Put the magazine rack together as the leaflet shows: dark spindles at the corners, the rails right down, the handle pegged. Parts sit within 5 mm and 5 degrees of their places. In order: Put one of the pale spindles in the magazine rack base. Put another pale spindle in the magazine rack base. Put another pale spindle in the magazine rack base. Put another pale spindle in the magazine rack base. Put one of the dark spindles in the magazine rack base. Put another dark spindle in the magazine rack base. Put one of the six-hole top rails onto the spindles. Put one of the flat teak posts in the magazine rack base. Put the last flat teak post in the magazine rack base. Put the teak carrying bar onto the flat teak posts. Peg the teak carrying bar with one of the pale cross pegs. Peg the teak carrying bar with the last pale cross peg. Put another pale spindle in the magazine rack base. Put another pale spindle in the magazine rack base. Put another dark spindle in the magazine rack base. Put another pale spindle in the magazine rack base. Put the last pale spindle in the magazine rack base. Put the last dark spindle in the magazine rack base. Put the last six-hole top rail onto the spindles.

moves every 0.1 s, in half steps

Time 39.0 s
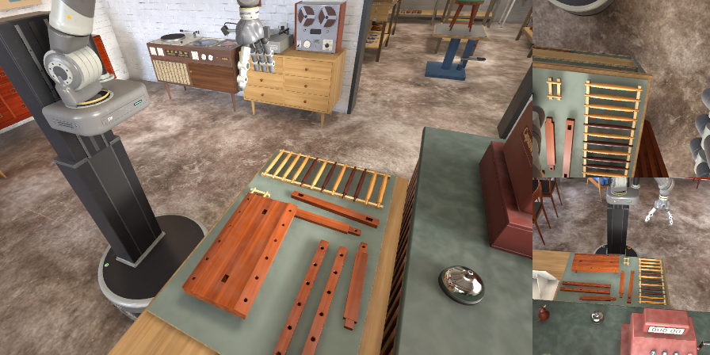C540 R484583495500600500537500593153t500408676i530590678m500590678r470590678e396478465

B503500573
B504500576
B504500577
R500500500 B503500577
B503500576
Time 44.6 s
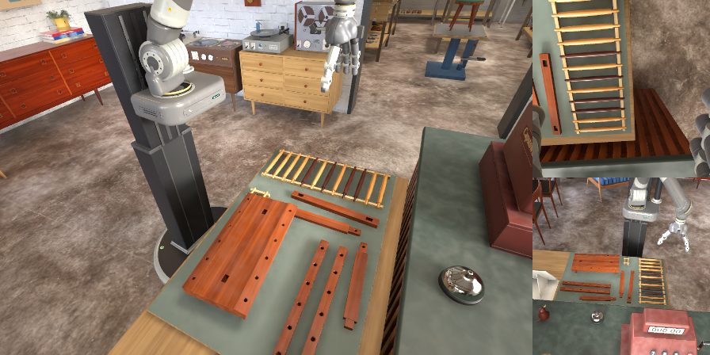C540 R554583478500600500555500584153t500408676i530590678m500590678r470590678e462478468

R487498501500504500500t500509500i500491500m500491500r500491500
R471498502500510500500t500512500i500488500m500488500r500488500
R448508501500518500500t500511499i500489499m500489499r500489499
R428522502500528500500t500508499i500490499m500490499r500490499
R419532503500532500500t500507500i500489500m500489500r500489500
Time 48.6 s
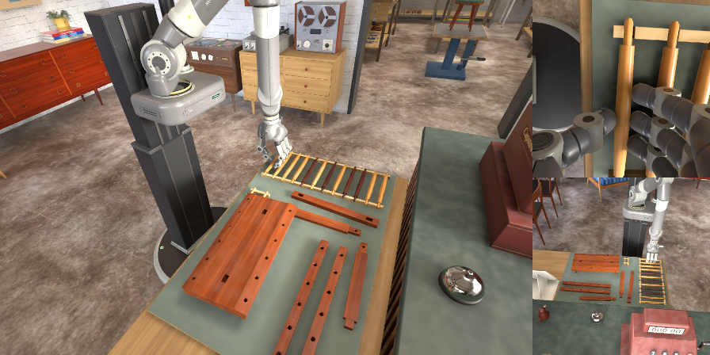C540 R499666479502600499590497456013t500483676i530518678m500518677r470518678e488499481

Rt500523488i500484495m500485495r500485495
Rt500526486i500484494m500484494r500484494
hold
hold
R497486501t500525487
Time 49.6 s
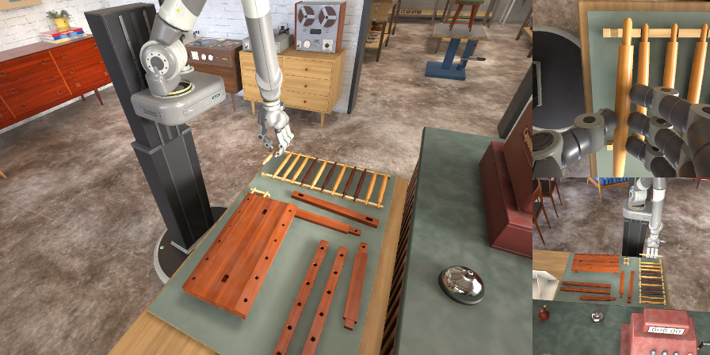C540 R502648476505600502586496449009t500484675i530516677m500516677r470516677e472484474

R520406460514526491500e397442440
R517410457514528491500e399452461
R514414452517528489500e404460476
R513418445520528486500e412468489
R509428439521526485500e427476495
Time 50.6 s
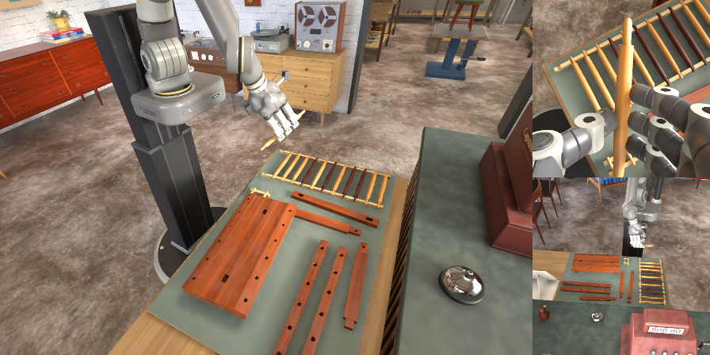C540 R507611444540588527552502414009t500484675i530516677m500516677r470516677e433469459

R492498411519518473500
R491506408520518471500
R491512408518518470500
R492516409514518469500
R494520412515516467500
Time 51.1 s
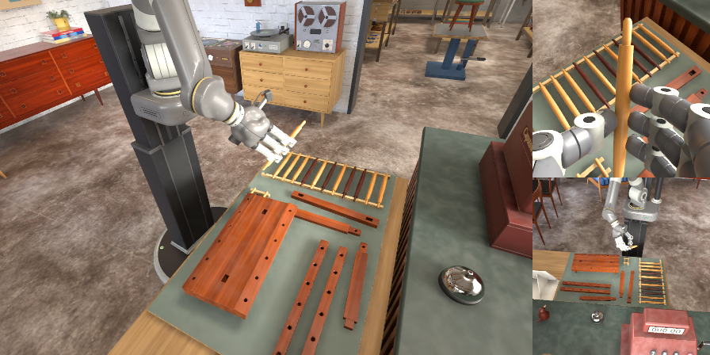C540 R505612419567568531537506407009t500484675i530516677m500516677r470516677e432478435

R495524412513516466500
R497526415510516468500
R500526418510518468500
R502526423510518468500
R500528427510518468500
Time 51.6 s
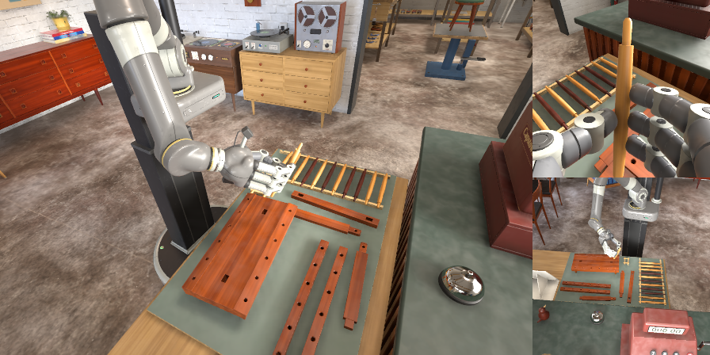C540 R505618395588540525525507403009t500484675i530516677m500516677r470516677e424498407

R503528432508518469500
R506528436507518471500
R505528448507516477500
R502526467504510484500
R502518484501506492500
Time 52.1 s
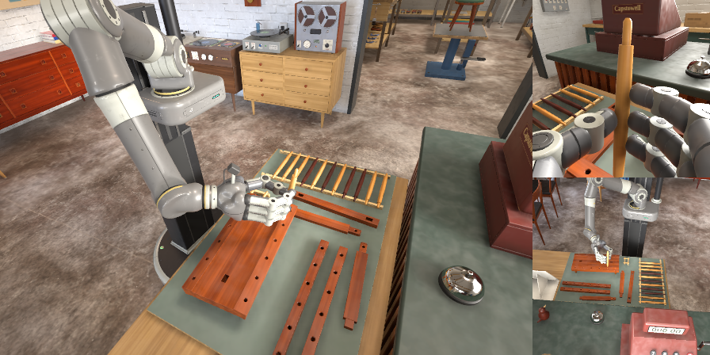C540 R506625378598516514513509401009t500484675i530516677m500516677r470516677e415521392

hold
R502500501
hold
hold
R499506502
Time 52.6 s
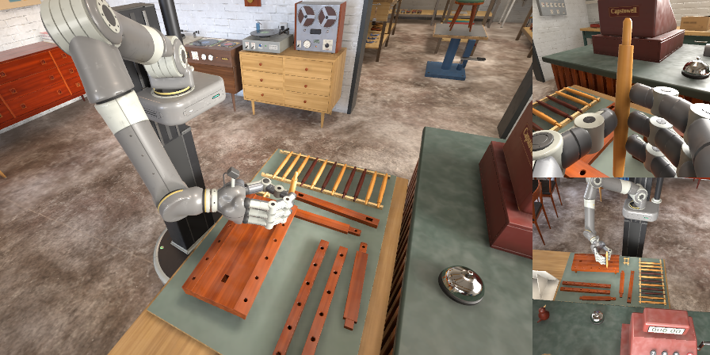C540 R506626378598515513512508401009t500484675i530516677m500516677r470516677e414523391

R497514503
R495522502
R495528502
R495528502
R496524500
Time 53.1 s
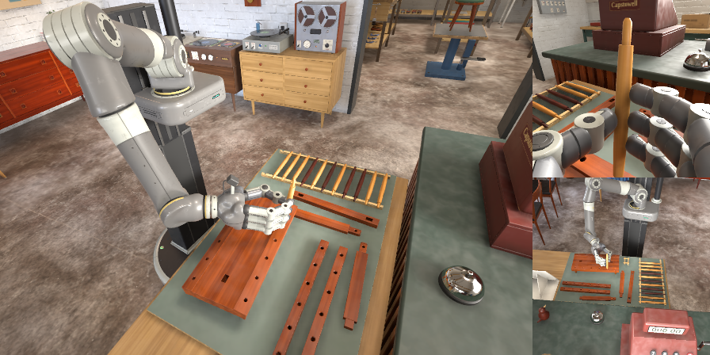C540 R505633378598515513512508401009t500484675i530516677m500516677r470516677e414528389

R497516501
hold
hold
Rt500523488
Rt500512496i500493498m500493498r500493498
R500502500t500499500i500501500m500501500r500501500
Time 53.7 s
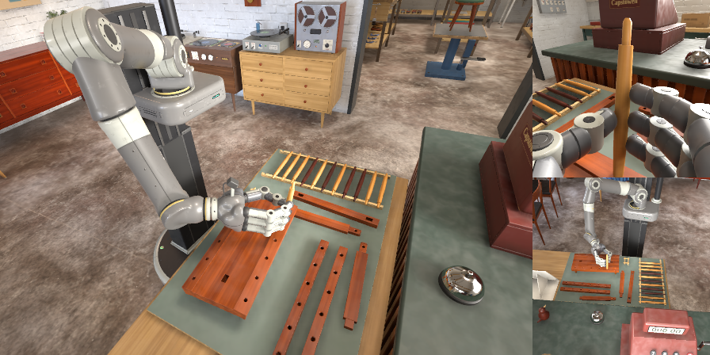C540 R505634378598515513512509401010t500483675i530516678m500516678r470516678e414530388

Rt500498500i500502500m500502500r500502500
Rt500498500i500503500m500503500r500503500
Rt500497500i500503500m500503500r500503500
R497500501t500494500i500505500m500505500r500505500
R486498499t500494500
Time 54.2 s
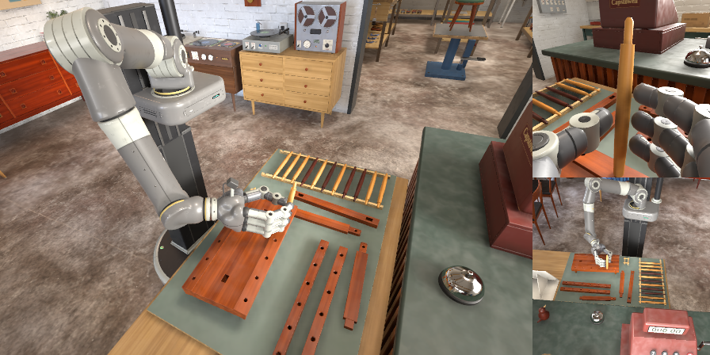C540 R504635379598515513512509401021t500478675i530521678m500522678r470521678e413530388

R473494498t500495500i500503500r500503500
R463490503499498502500i500502500r500502500
R459488512498496506500
R462482537493490512500
R470476561488482519500
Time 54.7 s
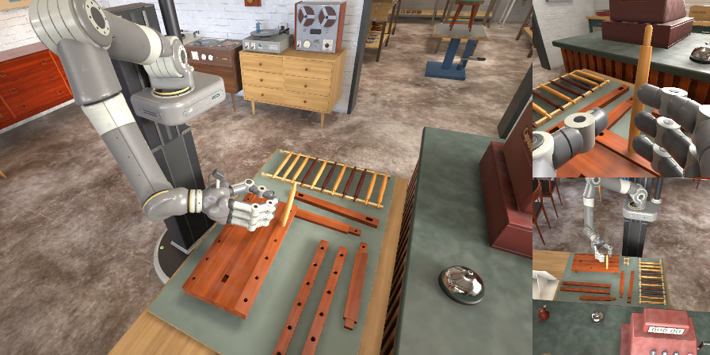C540 R494631384596523517516506401026t500474676i530524678m500523678r470524678e409523391

R478476573487478523500
R484480573486478525500t500503500i500497500m500497500r500497500
R491482574485478527500t500506498i500497499r500497499
R496482576485478528500t500502500i500497500r500498500
R504486579485478528500t500507498i500496499m500497499r500497499
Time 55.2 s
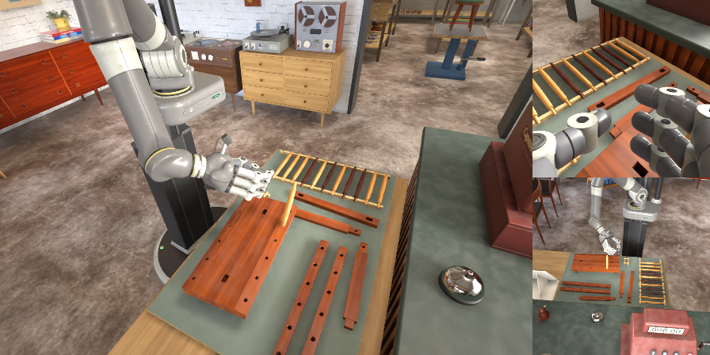C540 R490626405582548530535498406020t500478675i530521678m500521678r470521677e419500406

R507490580485478528500t500514495i500492498m500493498r500492498
R513494578485478528500t500501500i500499500m500499500r500499500
R518498576484478526500t500495502i500502501m500502501r500502501
R522504575484480526500
R527508573483482528500t500495502r500502501
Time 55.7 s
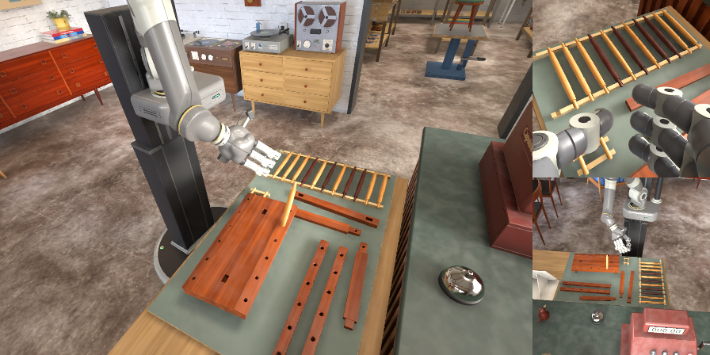C540 R494627427561572534553496415018t500479675i530520678m500520678r470520678e432484425

R531514570481480527500
R533518569479480526500
R534524567480482524500
R535528565480482524500
R535532565478480524500
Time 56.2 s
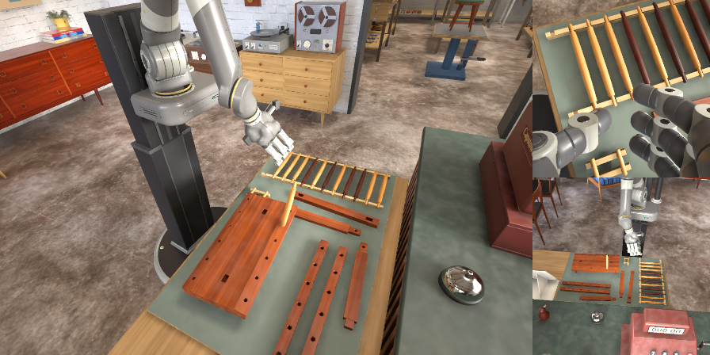C540 R503634445535590527569495428020t500478676i530520678m500520678r470521678e447479441

R533536564477480521500e560508545
R523532556480484518500e554510538
R517526545483486515500e552510544
R513526539484488513500e554510553
R510528540487488512500e553512563
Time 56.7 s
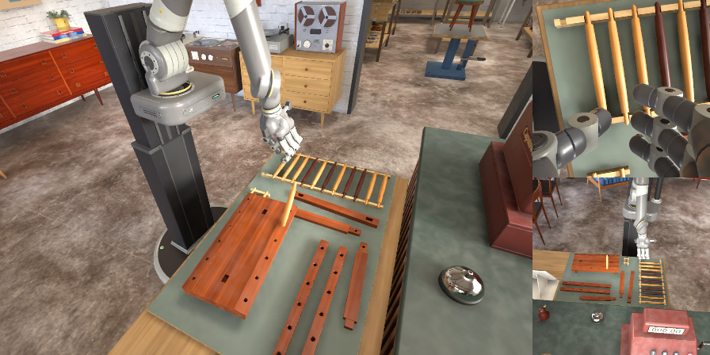C540 R508643459517597515580496440020t500478676i530520678m500520678r470521678e463482453

R507526542487488512500e550512571
R502524539485486511500e548514576
R499528542485486511500e545518582
R497534546485486511500e544524590
R495536545485484511500e542528591
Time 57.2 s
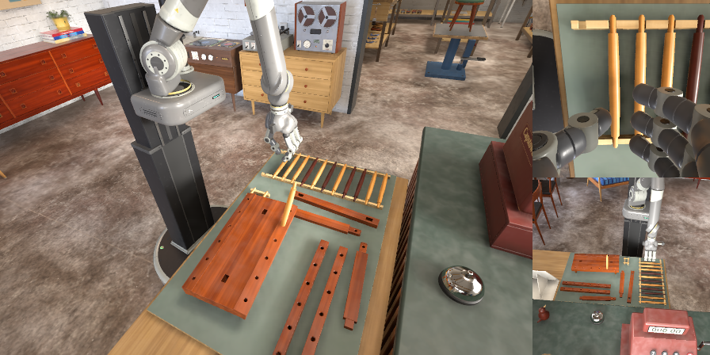C540 R508651471505600504588498452020t500478676i530520678m500520678r470521678e476487474

R495532535488488508500e532526566
R496526520494494504500
R497514507497498501500
hold
hold
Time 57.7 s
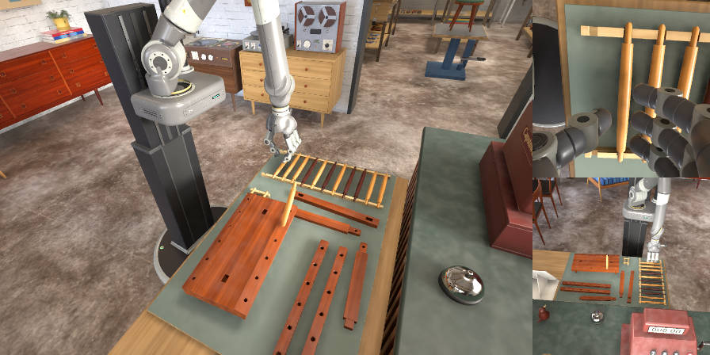C540 R508656475502600499590498456020t500478676i530520678m500520678r470521678e481491484

hold
R501514498
R503526499
R503536499
R503540499
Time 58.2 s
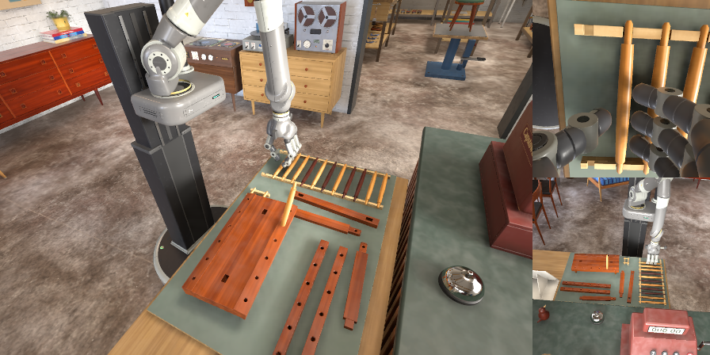C540 R508662474501600499590498456020t500478676i530520678m500520678r470521678e485496482

R500534500500500500500
R500522500t500504500i500497500m500497500r500496500
R500510500i500496500m500496500r500495500
R501508498t500504501i500496501m500502501
Rt500504500i500502500r500502500
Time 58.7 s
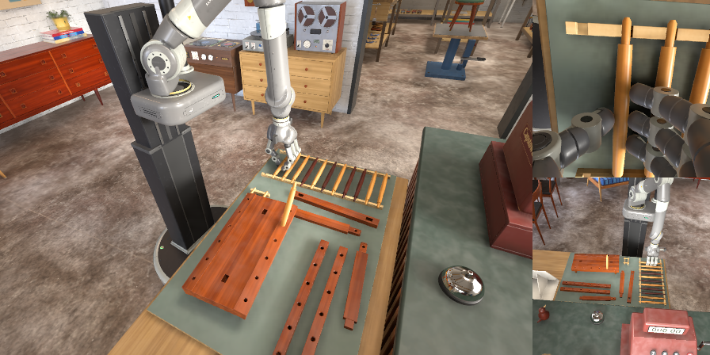C540 R508666474502600499590498456013t500481676i530516678m500517677r470516678e489500480

Rt500504498i500499499m500499500r500499499
Rt500514493i500493497m500493498r500492497
Rt500523488i500486495m500487495r500486495
R500504500t500526487i500485495m500486495r500485495
hold
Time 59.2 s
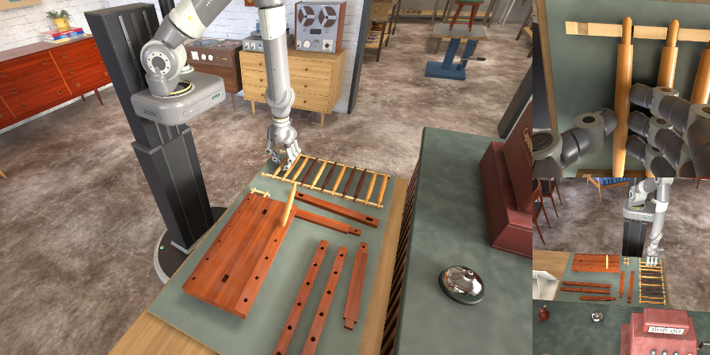C540 R508666474502600499590498456010t500483675i530516677m500516677r470515677e489500480

hold
R500490500
R498472499
R499446491503504499500
R503426482507508494500
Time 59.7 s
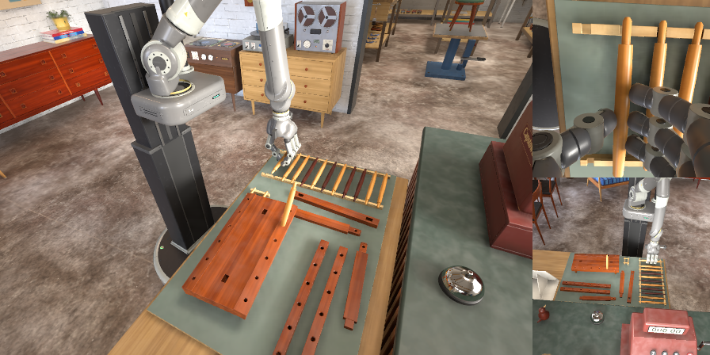C540 R509658473503600501589498454010t500483675i530516677m500516677r470515677e484495480

R504416467509514488500
R502412456512520485500
R501416449515524482500e406442431
R499426446515524482500e410454444
R500428444517524483500e413462458
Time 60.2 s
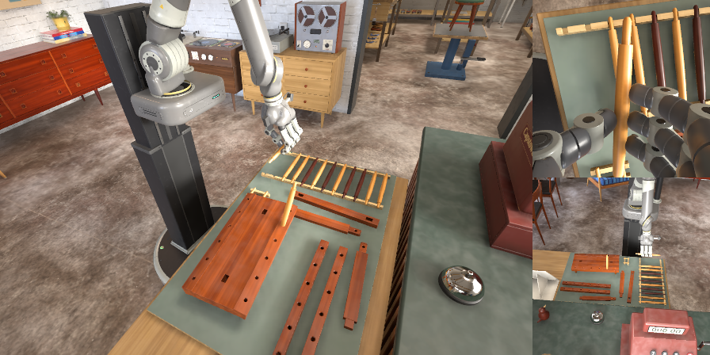C540 R509635461520597510576491436010t500483675i530516677m500516677r470515677e460478465

R498428439518524481500e416466474
R497428430519524479500e422472480
R495432425519524479500
R493436420517524479500
R490442417517524479500
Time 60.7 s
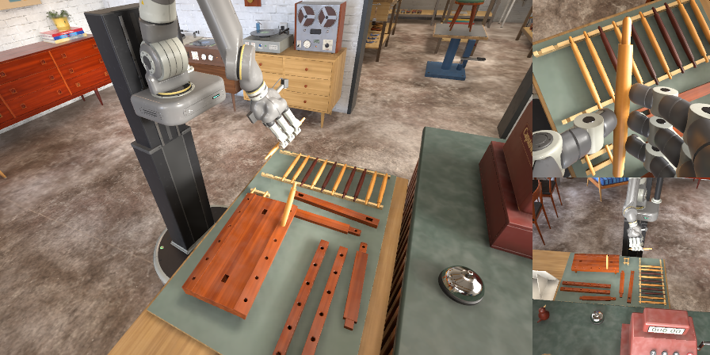C540 R508615440542589519557490419010t500483675i530516677m500516677r470515677e439470460

R489448412519522478500
R489454408518522477500
R486462404518522477500
R482470403518520477500
R481480400516520476500
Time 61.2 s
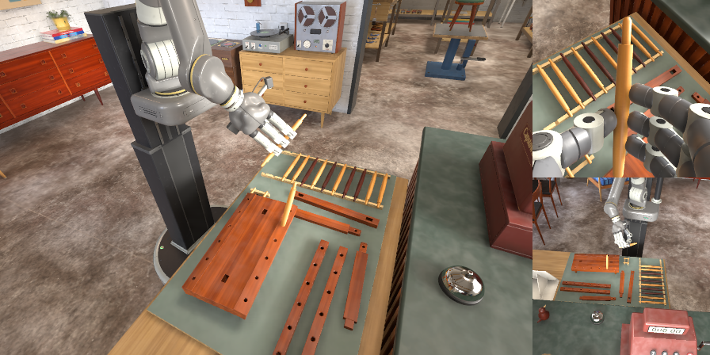C540 R504603414564573521537494407010t500483675i530516678m500516677r470515677e433471452

R482490398516522476500
R481500400515522473500
R481510400513522473500
R482522403513520473500
R484530408511520472500
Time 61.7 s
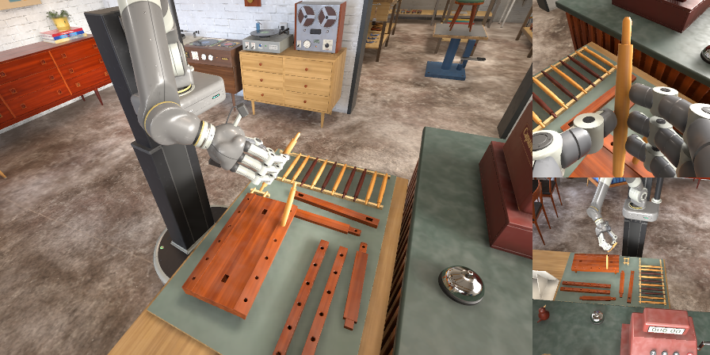C540 R500605386584552515517500402010t500483675i530516678m500516677r470515677e433482428

R487540418509522471500
R490546425507524471500
R497550437505524472500t500524488i500485494m500486494
R502554449502524473500
R506554464501524475500
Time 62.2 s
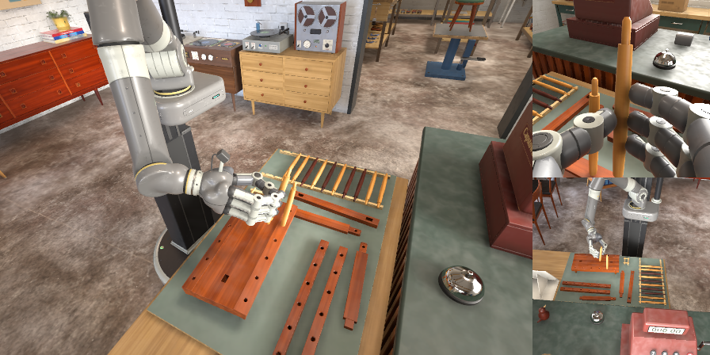C540 R499617368596528497496503400009t500483675i530515677m500516677r470515677e427503404

R508552475502524477500
R508544486502518484500
R505536498501510492500
R504520501500504496500
hold
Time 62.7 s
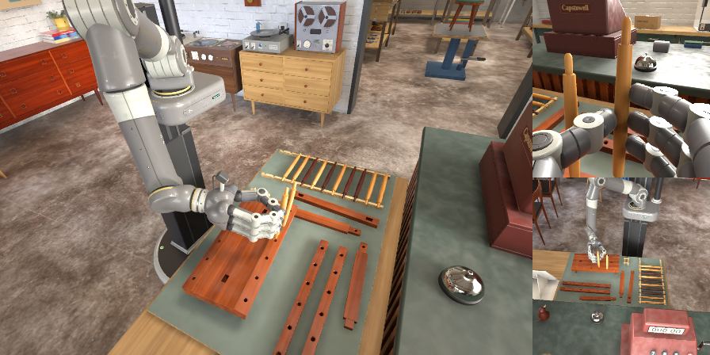C540 R500626364598516487486505401009t500483675i530515677m500516677r470515677e424518394

hold
R501500503
hold
hold
R499510502
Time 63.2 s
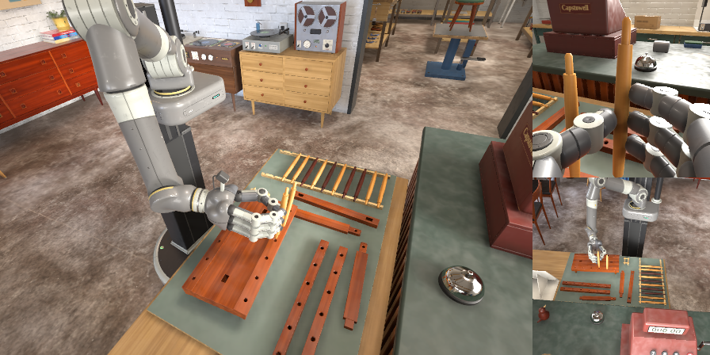C540 R500626365598517487486504401009t500483675i530515677m500516677r470515677e424518394

R497520503501500503500
R497526503
R497528503
R495526502
R495522502
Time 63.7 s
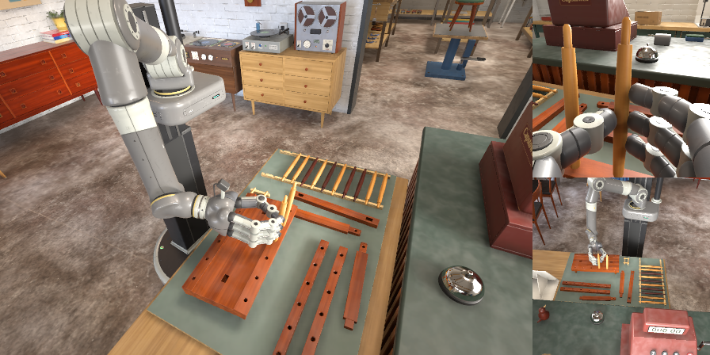C540 R499633365598518487486505401009t500483675i530515677m500516677r470516677e424524391

hold
R500504500
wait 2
Rt500518492i500489496m500489496r500489496
R499502502t500506498i500496499m500496499r500496499
Rt500499500i500501500m500501500r500501500
Rt500498500i500502500m500502500r500502500
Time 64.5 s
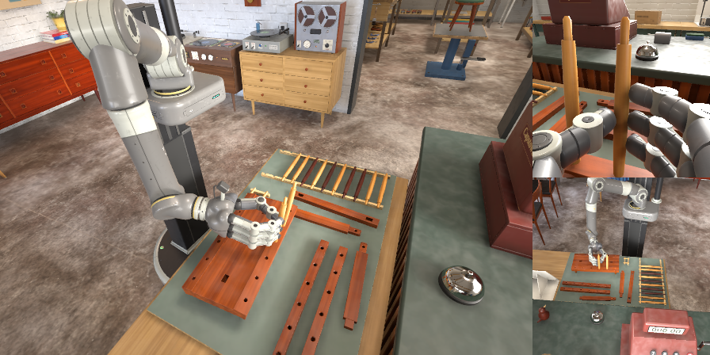C540 R499635366598518487486505401012t500482675i530516678m500517678r470517678e423525391

Rt500497500i500503500m500503500r500503500
R498500499t500496500i500504500m500504500r500504500
R487496501t500494500i500506500m500506500r500506500
R473492504m500504500
R465486508501502503500
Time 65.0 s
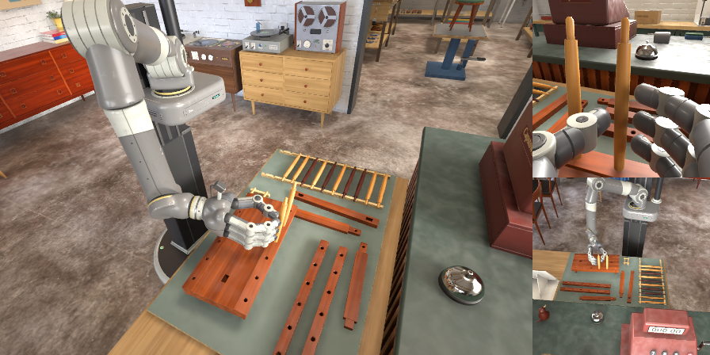C540 R496634366597518486485505401024t500476675i530522678m500523678r470523678e421524391

R467476513504502506500i500502500
R478456519509504514500t500499500m500501500
R489440524517506524500
R499436525521508528500
R508438524524508527500t500503500i500497500m500497500r500496500
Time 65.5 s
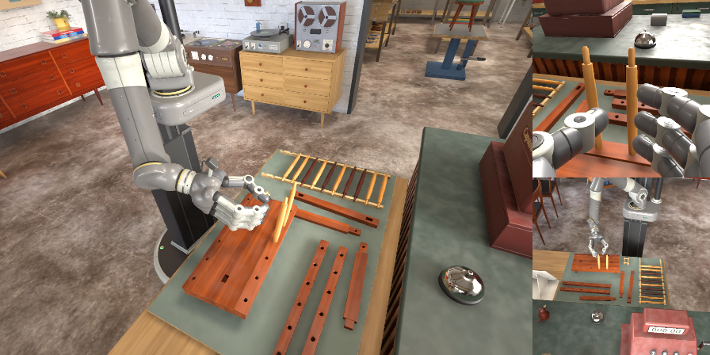C540 R490622371592535484478514403026t500474675i530524678m500524678r470524678e426502405

R512438524526508527500t500505498i500497499m500498499r500497499
R519440522527508525500t500502500i500497500m500498500r500497500
R527444524527510524500t500506498i500497499m500497499r500496499
R534450524527512524500t500514495i500492498m500493498r500492498
R543458523528514522500t500501500i500499500m500500501r500499500
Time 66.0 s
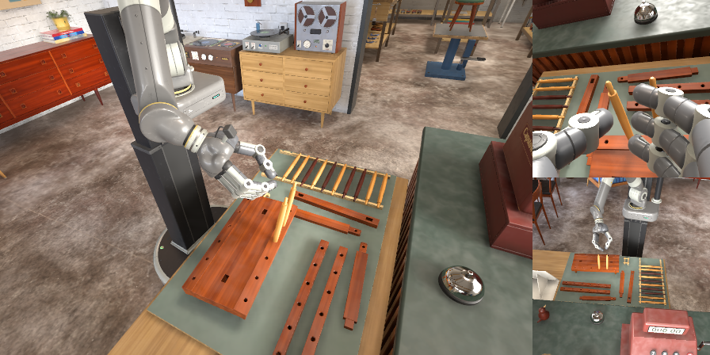C540 R496607378580559488464531412014t500482673i530519677m500519676r470518677e433479433

R549466523529514520500t500505499i500496500m500497500r500497500
R555478524528518517500t500492504i500504502m500503502r500504502
R563486525527520515500i500503501
R570496529527522515500m500502501
R574504531525524514500t500497501
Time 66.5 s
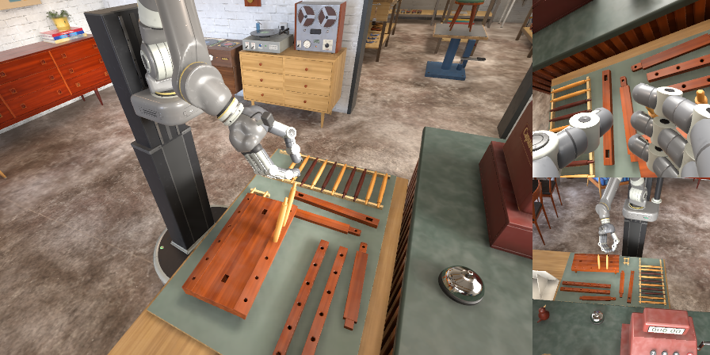C540 R512602385568573493444546431019t500479676i530520678m500520678r470520678e439474446

R578516532525526514500r500501500
R581524534523528513500
R585530535520528514500
R586536538518530514500
R585542540516532513500
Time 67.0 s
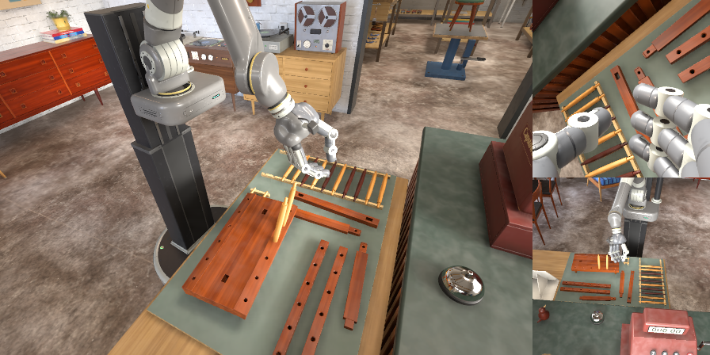C540 R535609395556583494423549459020t500478676i530520678m500520678r470521678e454478450

R587546542516532515500
R587550542514532514500
R586552544513532516500
R584554543512530518500
R583554545511530517500
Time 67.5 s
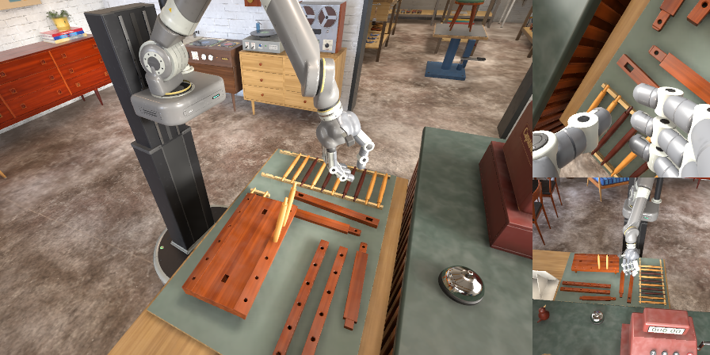C540 R558624406540591492409539490020t500478676i530520678m500520678r470521678e480492463

R581556546511532517500
R577554545511532517500
R573554543510530519500
R572554541509530521500
R566554541509528521500
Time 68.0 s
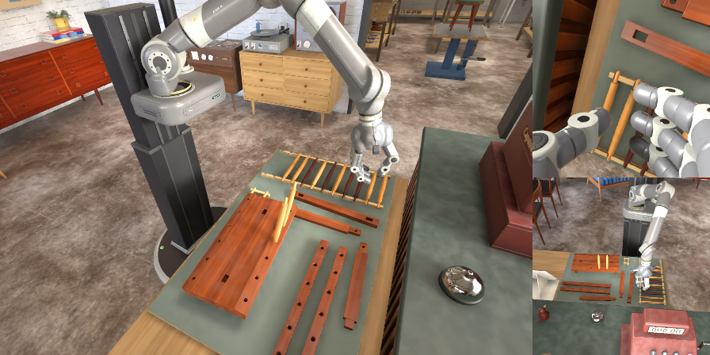C540 R579639419519598493405520522020t500478676i530520678m500520678r470521678e502520479

R562552539510526519500
R555546534509522516500
R547542529506518513500
R541540527506516511500
R530534522506510507500
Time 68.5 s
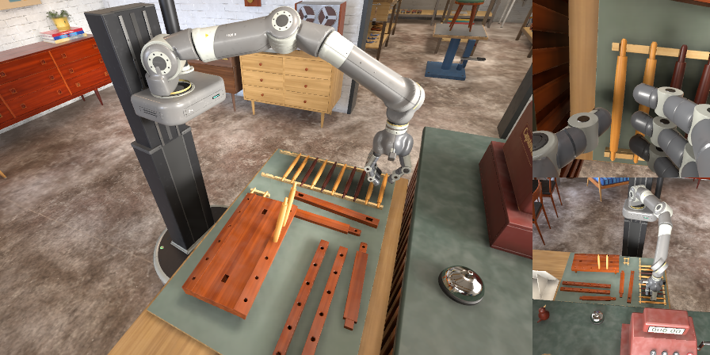C540 R593652429502600498409502542020t500478676i530520678m500520678r470521678e511550475

R520528514503506503500
R510514508
hold
hold
R501498498
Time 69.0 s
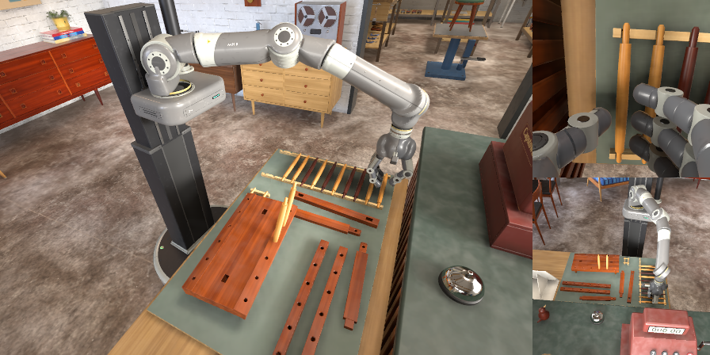C540 R596656431500600500411500545020t500478676i530520678m500520678r470521678e511556472

hold
R500502500
R500512500
R500524500
R503534499
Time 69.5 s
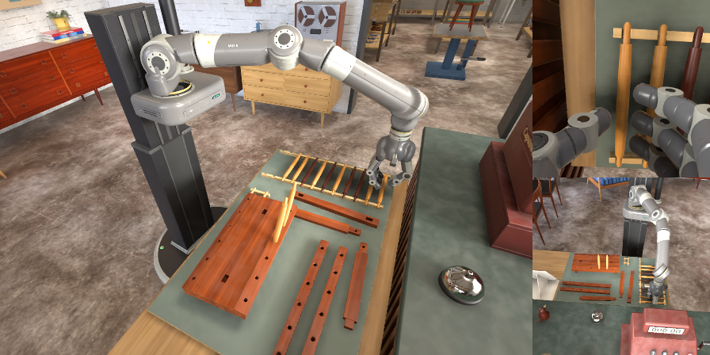C540 R596659431500600500410500545020t500478676i530520678m500520678r470521678e511559471

R502540501
R500534500
R499522497t500504500i500496500m500496500r500495500
R501510498t500505500i500495500m500495500r500494500
R498508499t500505500m500501500r500495500
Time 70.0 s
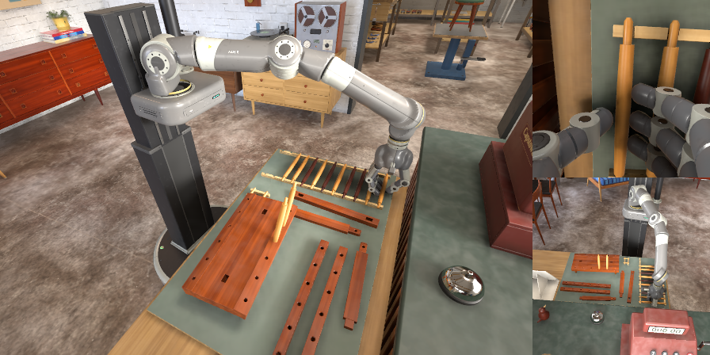C540 R596666431500600500410500545015t500480676i530518678m500518678r470518679e511564469

R500506500t500505500i500501500m500501500r500500499
Rt500501500i500499500m500499500r500498499
Rt500510495i500493497m500493498r500492497
Rt500520490i500487495m500487496r500486495
Rt500527485i500483493m500484494r500482493
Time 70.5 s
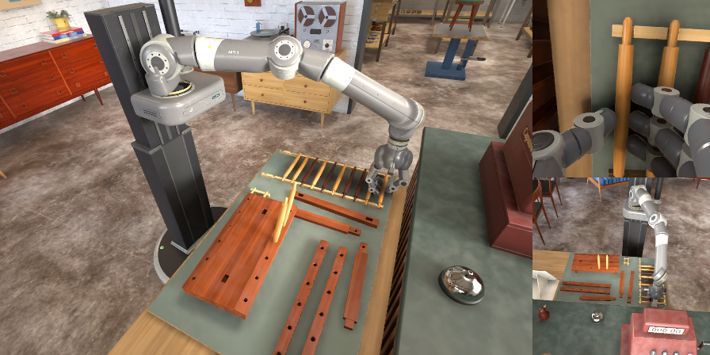C540 R596666431500600500410500544010t500484675i530517678m500517678r470516678e511565469

Rt500526486
Ri500485494
R500502500
R500490500t500525487
R498472499
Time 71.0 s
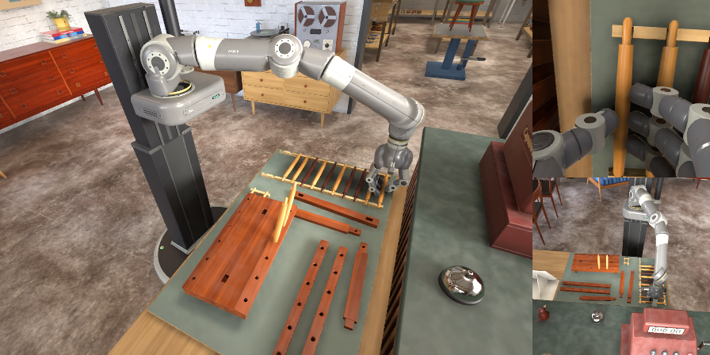C540 R596665431500600500410500544008t500485674i530516677m500516677r470515678e511564469

R491446496496498499500
R479426494494494498500
R466424493491490496500
R456432487485486494500
R447436486481482495500
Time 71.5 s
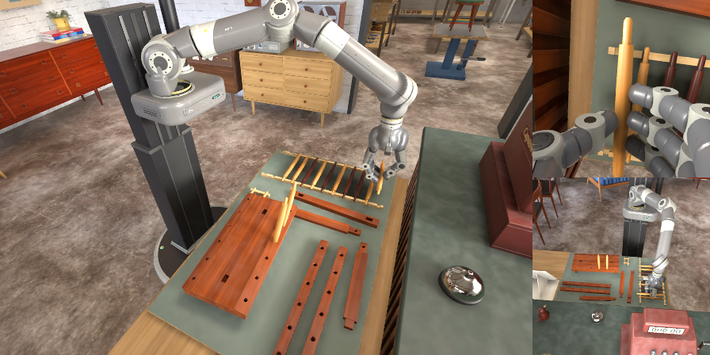C540 R588646428505599491407508536008t500485674i530516677m500516677r470515678e509540482

R438434482479480494500
R431434480477478493500
R424436475475478492500
R419440471476478495500
R417442470476478495500
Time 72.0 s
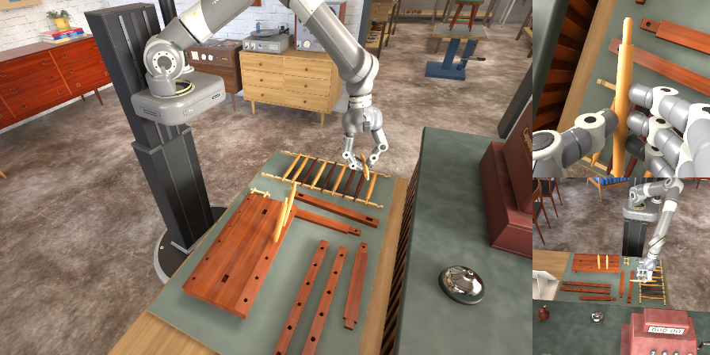C540 R568629421517595472403521512008t500485674i530516677m500516677r470515678e497513496

R418444468476478495500
R415446465476478495500
R415452460478480496500
R415456458478480496500
R416458457478480496500
